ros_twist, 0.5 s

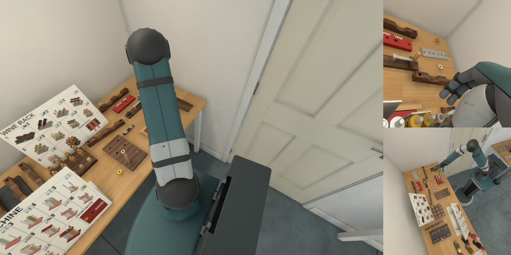R 440 -441 229, 1 -2 -100, 64 -77 2, 40, tips 15 19 124, 24 75 125, 7 75 125. Base. Head -65 55. Camera -30 107 940, 24 -52 -82, -91 -42 0

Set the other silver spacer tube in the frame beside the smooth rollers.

twist: {linear: {x: 0.019, y: 0.222, z: 0.001}, angular: {x: 0.02, y: 0.01, z: 0.30}}
gripper: {position: 0.040}
thumb: {thumb_x: 0.000, thumb_y: 0.000, thumb_z: 0.000}
index: {index_x: 0.000, index_y: 0.000, index_z: 0.000}
middle: {middle_x: 0.000, middle_y: 0.000, middle_z: 0.000}
cmd_vel: {linear: {x: 0.000, y: 0.000}, angular: {z: 0.000}}
head: {pan: 0.00, tilt: 0.00}
